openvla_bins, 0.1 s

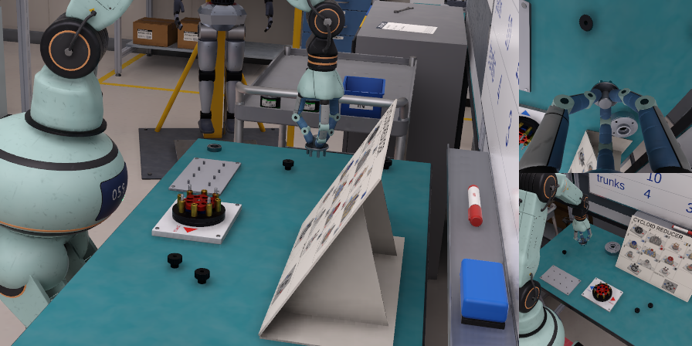R 121 -73 1802, -4 93 35, 94 16 -32, 14, tips 0 -15 147, 12 8 146, -13 8 147. Base. Camera 656, 5 -94 -34

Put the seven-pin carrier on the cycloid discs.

112 130 113 128 133 130 0 128 128 128 128 128 128 128 128 128 128 128 128
